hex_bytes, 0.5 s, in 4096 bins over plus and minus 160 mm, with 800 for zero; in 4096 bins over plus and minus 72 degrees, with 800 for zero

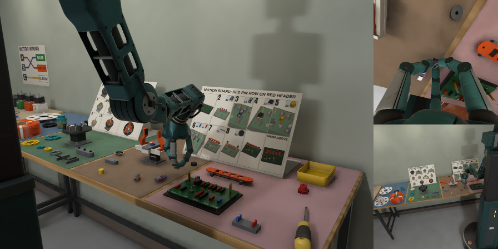R -38 371 955, 1 100 1, 74 0 -68, 9, tips 0 -12 152, 13 7 152, -10 6 152. Base. Camera 414, 0 24 97, 100 2 0

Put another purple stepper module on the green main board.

7F096558B83694F6D5FFF800800800800800800800800800800800800
